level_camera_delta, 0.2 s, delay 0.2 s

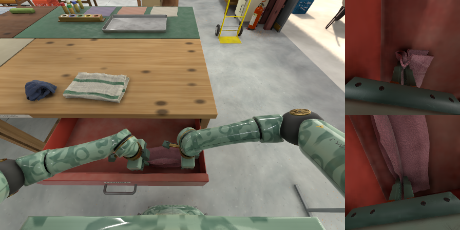R 55 615 184, -2 100 0, 1 0 100, 8. L -118 611 178, 20 98 -1, 2 0 100, 8. Base. Head 0 54. Camera 1287, 0 81 58, 100 0 0

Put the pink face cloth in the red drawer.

R502503500499500499527 L499502501500500500527 E500500
